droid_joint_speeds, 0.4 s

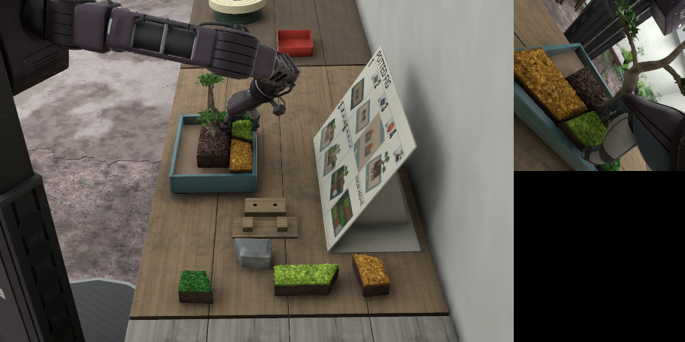R joints 72 68 -106 82 132 -65 -137, 397 -306 81, 23 16 -96, -58 82 0, 32, tips 13 9 105, 13 69 105, 6 38 52, -8 36 47, -18 35 43. Torso joints 720. Base. Camera -683 -1141 957, 65 48 -59, 58 -82 -2

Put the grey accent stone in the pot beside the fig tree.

[0.01, 0.01, 0.01, 0.01, -0.01, -0.01, 0.01, 0.59, 0.000, 0.000, 0.000, 0.000, 0.000, 0.000, 0.000, -0.003, 0.016, 0.000, -0.003, 0.008, -0.001, -0.003, 0.008, 0.000, 0.000, 0.000, 0.000]
